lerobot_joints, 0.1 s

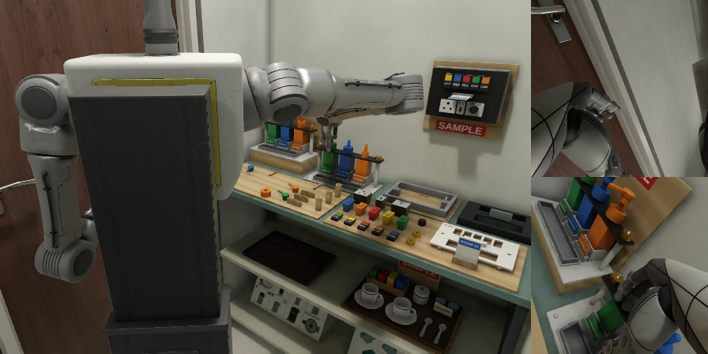R joints 46 78 -64 99 50 -45 57, 680 -490 156, 1 -1 -100, 99 -13 1, 52, tips 13 15 134, 26 87 135, 7 80 134, -11 44 71. L joints -6 9 -18 136 -129 -96 -123, 203 318 441, -28 33 90, 0 -94 35, 104, tips 9 10 133, 25 -112 135, 6 -113 135, -11 -113 131. Torso joints 802. Base. Camera -701 -161 612, 92 -5 -39, -6 -100 0
{"right_j1.pos": 46.1, "right_j2.pos": 77.8, "right_j3.pos": -63.8, "right_j4.pos": 98.7, "right_j5.pos": 49.6, "right_j6.pos": -45.0, "right_j7.pos": 57.3, "right_grip.pos": 50, "right_thumb_x.pos": 12.8, "right_thumb_y.pos": 15.2, "right_thumb_z.pos": 133.9, "right_index_x.pos": 25.6, "right_index_y.pos": 87.0, "right_index_z.pos": 135.3, "right_middle_x.pos": 6.5, "right_middle_y.pos": 80.4, "right_middle_z.pos": 133.9, "right_ring_x.pos": -10.6, "right_ring_y.pos": 43.5, "right_ring_z.pos": 71.5, "left_j1.pos": -6.1, "left_j2.pos": 8.6, "left_j3.pos": -18.3, "left_j4.pos": 136.0, "left_j5.pos": -128.6, "left_j6.pos": -96.4, "left_j7.pos": -122.8, "left_grip.pos": 100, "left_thumb_x.pos": 8.8, "left_thumb_y.pos": 10.0, "left_thumb_z.pos": 133.1, "left_index_x.pos": 24.9, "left_index_y.pos": -112.4, "left_index_z.pos": 134.9, "left_middle_x.pos": 6.5, "left_middle_y.pos": -112.6, "left_middle_z.pos": 135.3, "left_ring_x.pos": -11.4, "left_ring_y.pos": -113.2, "left_ring_z.pos": 131.3, "t1.pos": 801.5, "forward.pos": 0.0, "left.pos": 0.0, "turn_left.pos": 0.0}

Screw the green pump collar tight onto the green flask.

{"right_j1.pos": 48.5, "right_j2.pos": 74.8, "right_j3.pos": -64.3, "right_j4.pos": 93.9, "right_j5.pos": 52.2, "right_j6.pos": -45.3, "right_j7.pos": 53.8, "right_grip.pos": 54, "right_thumb_x.pos": 12.6, "right_thumb_y.pos": 15.3, "right_thumb_z.pos": 133.9, "right_index_x.pos": 25.8, "right_index_y.pos": 87.0, "right_index_z.pos": 135.7, "right_middle_x.pos": 7.5, "right_middle_y.pos": 88.7, "right_middle_z.pos": 135.9, "right_ring_x.pos": -10.6, "right_ring_y.pos": 43.5, "right_ring_z.pos": 71.6, "left_j1.pos": -6.0, "left_j2.pos": 8.5, "left_j3.pos": -18.3, "left_j4.pos": 136.0, "left_j5.pos": -128.8, "left_j6.pos": -96.3, "left_j7.pos": -122.9, "left_grip.pos": 100, "left_thumb_x.pos": 8.8, "left_thumb_y.pos": 10.0, "left_thumb_z.pos": 133.1, "left_index_x.pos": 24.9, "left_index_y.pos": -112.4, "left_index_z.pos": 134.9, "left_middle_x.pos": 6.5, "left_middle_y.pos": -112.6, "left_middle_z.pos": 135.3, "left_ring_x.pos": -11.4, "left_ring_y.pos": -113.2, "left_ring_z.pos": 131.3, "t1.pos": 801.3, "forward.pos": 0.2, "left.pos": 0.0, "turn_left.pos": 0.0}
